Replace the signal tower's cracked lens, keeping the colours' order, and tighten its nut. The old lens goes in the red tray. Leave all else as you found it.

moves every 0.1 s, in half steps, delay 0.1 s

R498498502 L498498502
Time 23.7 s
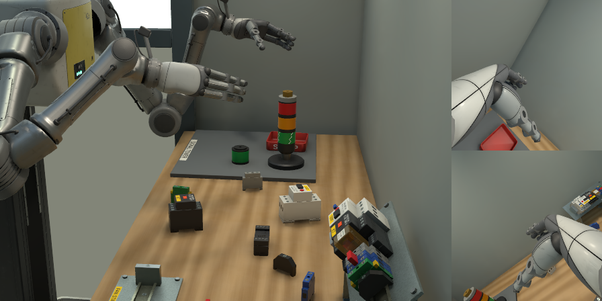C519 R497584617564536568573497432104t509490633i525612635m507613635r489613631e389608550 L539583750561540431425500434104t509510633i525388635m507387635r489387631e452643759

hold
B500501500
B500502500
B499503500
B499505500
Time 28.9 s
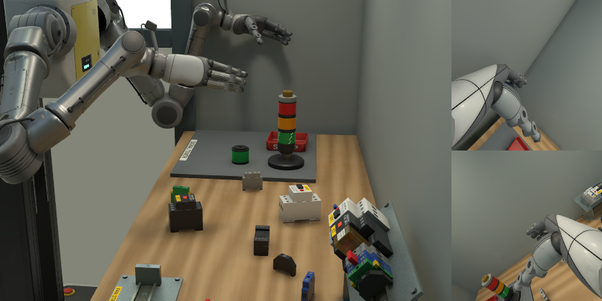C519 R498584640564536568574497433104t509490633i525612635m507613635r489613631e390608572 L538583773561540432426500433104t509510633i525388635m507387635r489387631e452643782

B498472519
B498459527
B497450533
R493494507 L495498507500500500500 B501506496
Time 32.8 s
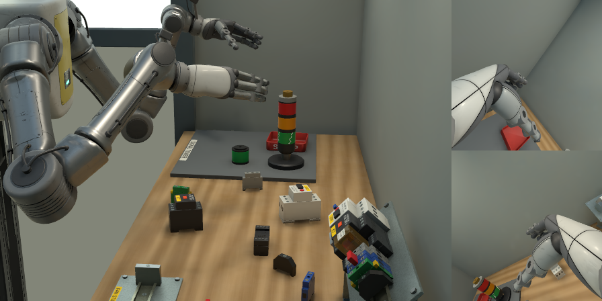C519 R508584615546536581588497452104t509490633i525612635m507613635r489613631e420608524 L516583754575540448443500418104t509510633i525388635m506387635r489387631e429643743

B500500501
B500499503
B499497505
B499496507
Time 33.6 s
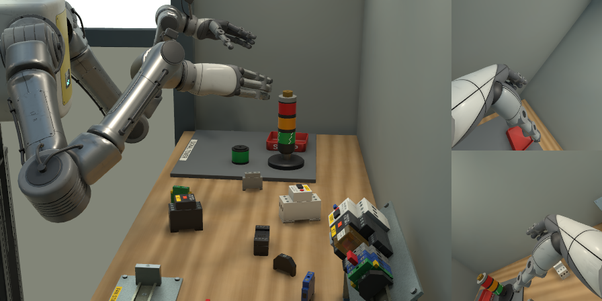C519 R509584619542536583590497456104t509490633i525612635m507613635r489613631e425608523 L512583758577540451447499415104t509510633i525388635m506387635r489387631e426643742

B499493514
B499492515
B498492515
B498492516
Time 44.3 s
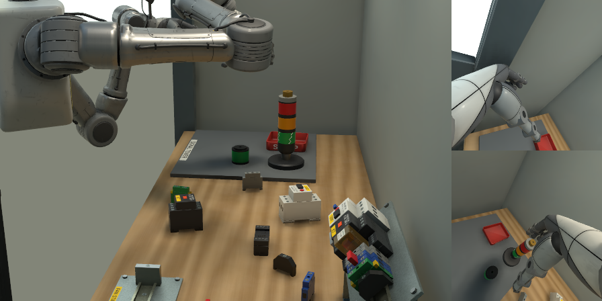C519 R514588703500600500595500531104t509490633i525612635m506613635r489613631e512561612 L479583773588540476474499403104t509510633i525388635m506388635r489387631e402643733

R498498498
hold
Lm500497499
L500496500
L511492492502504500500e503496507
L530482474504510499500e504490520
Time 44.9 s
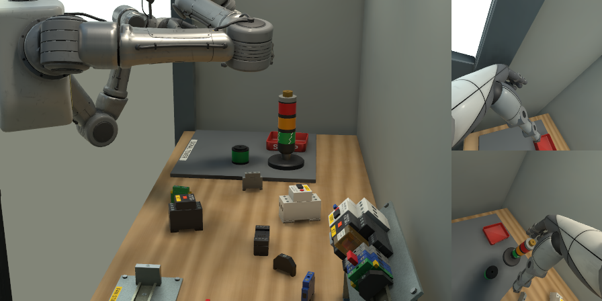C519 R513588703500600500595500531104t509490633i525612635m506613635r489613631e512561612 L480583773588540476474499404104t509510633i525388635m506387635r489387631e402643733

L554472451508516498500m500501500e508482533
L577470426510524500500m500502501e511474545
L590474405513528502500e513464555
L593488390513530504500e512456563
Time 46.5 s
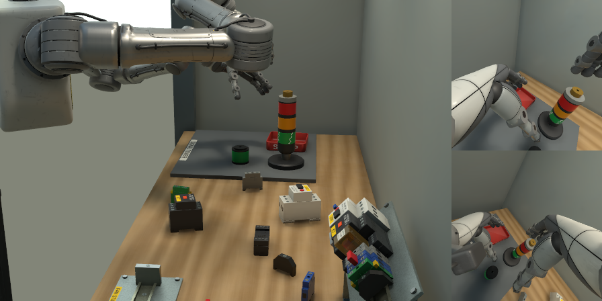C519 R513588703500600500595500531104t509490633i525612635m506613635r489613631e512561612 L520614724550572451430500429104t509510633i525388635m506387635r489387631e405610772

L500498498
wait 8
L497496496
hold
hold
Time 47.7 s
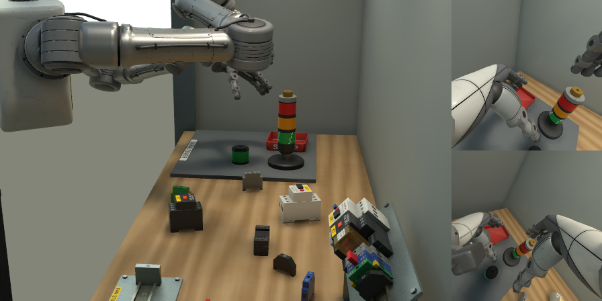C519 R513588703500600500595500531104t509490633i525612635m506613635r489613631e512561612 L520614723549572451430500429104t509510633i525388635m506387635r489387631e405610772

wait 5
R519508494500502500500t500502501i500498501m500498500r500498500e504480487 L510514486t501496501i500502501m500502500r500502500
R545518491500504500500t501505501i500495501m500494500r500494500e506478477 L521532473t501493501i500505501m500506500r500506500
R573528486502506500500t501508500i500492500m500491500r500492500e505500475 L535550461t502490500i500508500m500509500r500509500
R589536485502506500500t502509500i500492499m500490500r500490500 L544562453t502490500i500508499m500510500r500510500
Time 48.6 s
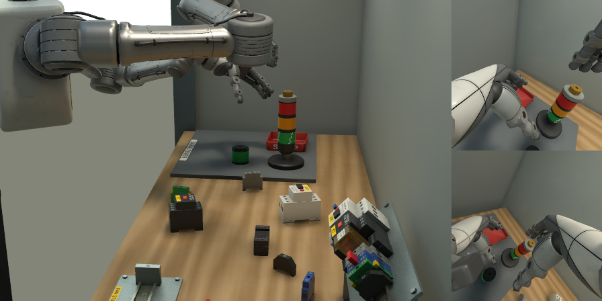C519 R518590703500600500596500530100t509493634i525608636m506610635r489610631e512558609 L522617721549572451430500429099t509506634i525392636m506390635r489390631e407612769

R591538485500506500500t502510500m500490500r500490500 L543564451t502490500m500510500r500510500
R582534484500506498500t502510500i500495499m500490500r500490500 L538560454t502490500i500506499m500511500r500510500
R561526488502504498500t502510500i500493500m500490500r500490500 L526542466t501496500i500505500m500505500r500505500
R537516493502502498500t502510500i500490500m500489500r500489500 L514526479t501496500i500506500m500505500r500505500
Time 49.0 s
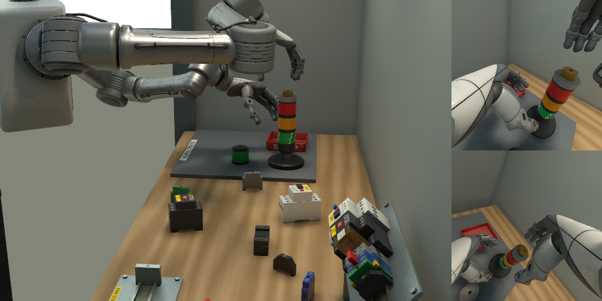C519 R536598701499600499597501526079t511504634i525600635m506598635r489599631e513562605 L531630712549572451429500429077t511494634i525400635m506401635r489401631e413620758

R518506497t502510500i500489500m500489500r500489500 L506512491t500498500i500506500m500504500r500504500
Rt502511500i500489500m500489500r500490500 Lt500489500i500506501r500503500
Rt500503500i500494500m500495500r500495500 Lt500499500i500501500m500501500
Rt500502500i500495500m500497500r500497500 Lt500502500i500501500
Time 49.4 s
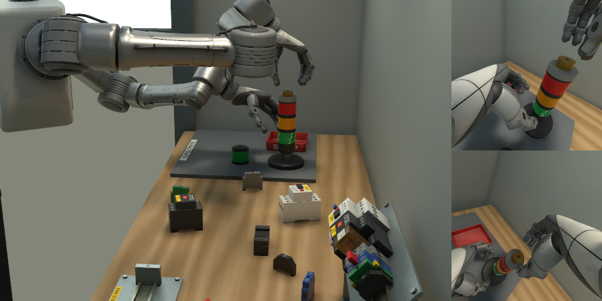C519 R543601699500600500597500524049t513518634i525586635m506582635r489583631e513563604 L534635708549572451430500429062t512487634i525409635m506409635r489408631e415622755

Rt500502500i500496500
Rt500510498i500494499m500496499
Rt500500501i500499500m500499500r500499500
Rt500502500i500499500m500499500 L498498500
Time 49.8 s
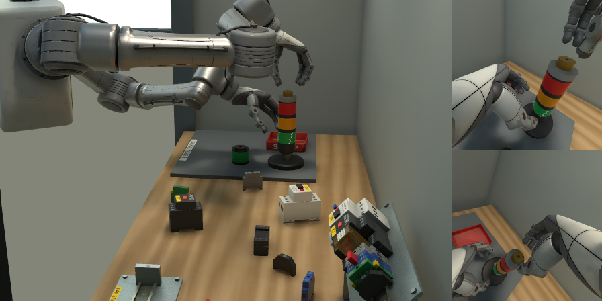C519 R543601699500600500597500524040t514523634i525579635m506579635r489580631e513563604 L534635708549572451430500429063t512488634i525410635m506409635r489409631e415622755

Rt500497501i500501501m500501501
Rm500501500
Rt500499500
hold
L503506493
L513522483
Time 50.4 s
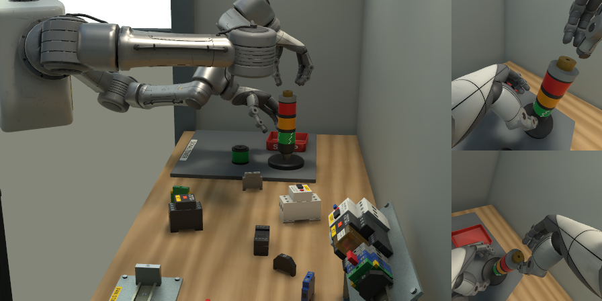C519 R543601699500600500597500524040t514522634i525579636m506579635r489580631e513563604 L534635708549572451430500429063t512489634i525410635m506409635r489409631e415622755

L523536473
L528544466e523510461
L526542466
L522532475
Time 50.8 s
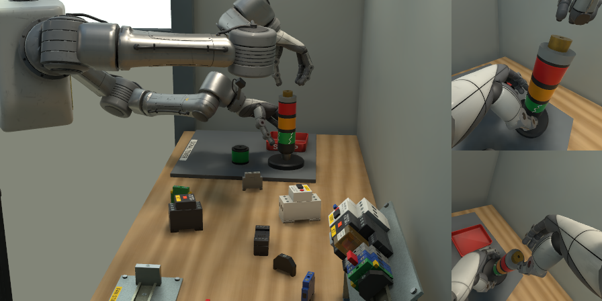C519 R543601699500600500597500524040t514522634i525579636m506579635r489580631e513563604 L539643703549572451429500429063t512489634i525410635m506409635r489409631e418624749

L511520484
L503506493
hold
hold
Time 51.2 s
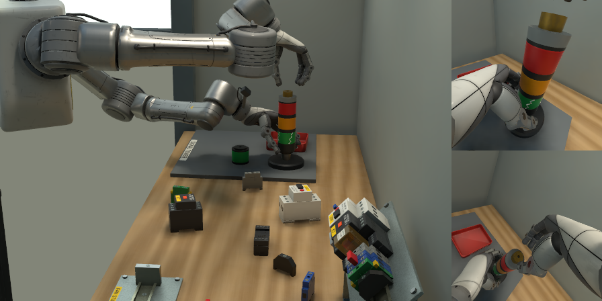C519 R543601699500600500597500524040t514522634i525579636m506579635r489580631e513563604 L543648700549572451430500429063t512489634i525410635m506409635r489409631e420626744

hold
R496510499 L498500498t501497500i500503500m500503500r500503500
R496520499 Lt501495500i500505500m500505500r500505500
R496522501 Li500505500m500505500r500505500
R498518500 Lt501496500i500505500m500505500r500505500
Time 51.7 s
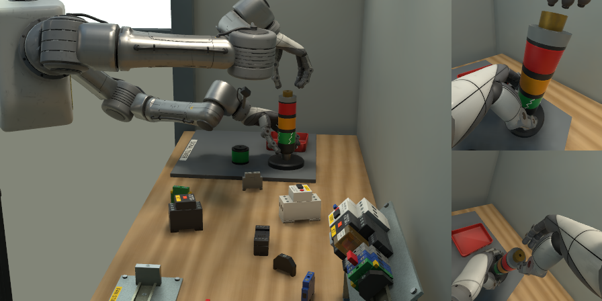C519 R543603699500600500597500524040t514522634i525579636m506579635r489580631e513565604 L543648699549572451430500429058t513486634i525413635m506412635r489411631e420626744

R498516498 Lt501496500i500505500m500505500r500505500
R498514498 Li500505500m500505500r500505500
Lt501496500i500505500m500505500r500505500
R498500500 Lt501496500i500502500m501500500r500505500
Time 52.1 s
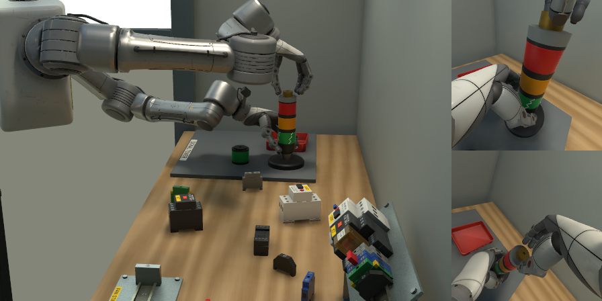C519 R543608699500600500597500524040t514522634i525579636m506579635r489580631e513567604 L543648699549572451430500429047t513481634i525419636m506418635r489418631e420626744

Lt500494499i500504499m500502499r500505500
Lt502478495i499513497m500507498
R498498498 Lt503464489i498521495m500512497
L498498500t504460486i498524493m500513496
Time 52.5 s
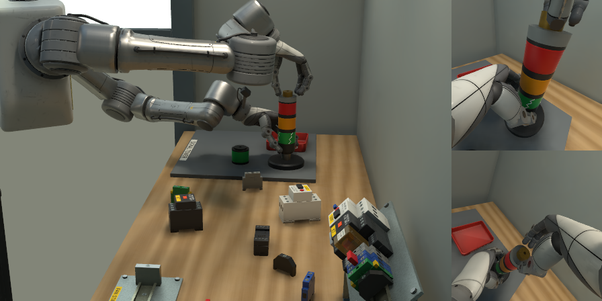C519 R543608699500600500597500524040t514522634i525579636m506579635r489580631e513568604 L543648699549572451430500429043t514479634i525421635m506419635r489424631e420626744

L498500500t504460486i498525493m500515496r500501500
L498504500t504460486r500502500
L498508500t504460486m499515496
L498510500t504460486
L498512500t504460486
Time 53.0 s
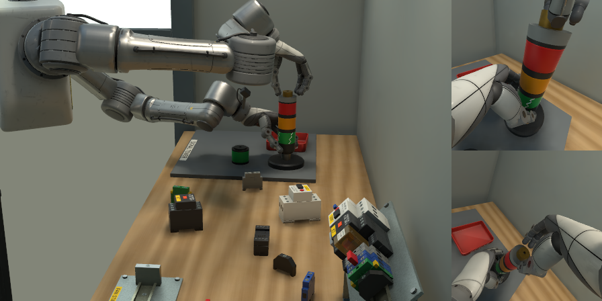C519 R543608699500600500597500524040t514522634i525579636m506579635r489580631e513568604 L543648699550572451430500429041t514477634i526421635m507419635r489426631e420626743

Lt504461486
Lt504461486
Lt504461486
Rt500502500i500497500m500499500r500498500 Lt504461486
Rt501505500i500494500m500495500r500495500 Lt504461486
Ri500494499r500495500 Lt504461486
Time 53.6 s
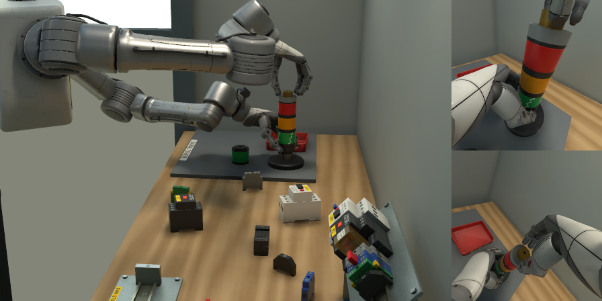C519 R543608699500600500597500524038t514524634i525577636m506578635r489578631e513568604 L543648699550572451429500429041t514477634i526421635m506419635r489426631e420626743

R500500500t501504500i500494499m500495500r500495500 Lt504461486
Rt501503500i500495500m500495500r500495500 Lt504461486
R498500500t501503500m500495500r500495500 Lt504461486
R498500500t501503500i500496500m500495500r500495500 Lt504461486
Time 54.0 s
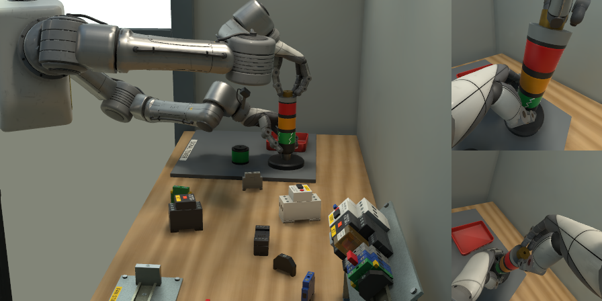C519 R543608699500600500597500524026t515529634i525570635m506571635r489571631e513568604 L543648699550572451429500429041t514477634i526421635m506419635r489426631e420626743

Rt501504500i500495500m500495500r500495500 Lt504461486
R500500500500498500500t500499500i500499500m500495500r500495500 Lt504461486
Rt501508498i499495498m500498499r500495500 Lt504461486
R498500498t503527491i498486495m500494497 Lt504461486
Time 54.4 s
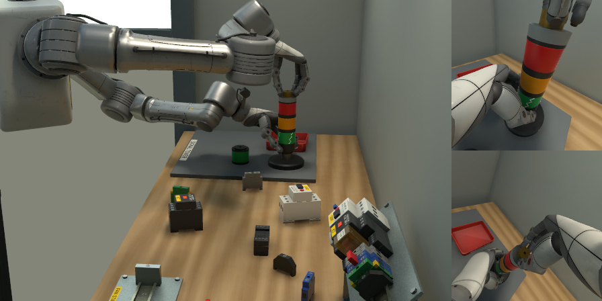C519 R543608699500600500597500525022t515529634i525568636m506567636r489565631e513568604 L543648699550572451429500429041t514477634i526421635m506419635r489426631e420626743

Rt504535486i498481493m500492496 Lt504461486
Rt503533487m500491496 Lt504461486
R500498500t503533486i497480492m500489495r500499500 Lt504461486
Rt503533486i497479492 Lt504461486
Rt504534485 Lt504461486
Rt504537484i496477491m499488495 Lt504461486
R500498500500498500500t505541480i495475489m499487494 Lt504461486m500516496
